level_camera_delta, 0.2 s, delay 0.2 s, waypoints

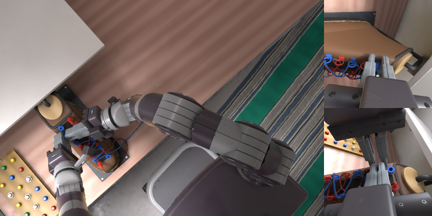R -265 1196 63, -88 36 -30, -47 -71 53, 5. L -294 1202 47, -29 69 67, -47 -71 52, 15. Base. Camera 2266, 0 99 12, 100 0 0

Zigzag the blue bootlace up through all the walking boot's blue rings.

R500500500500499500495 L500500500500500500485 B500500500
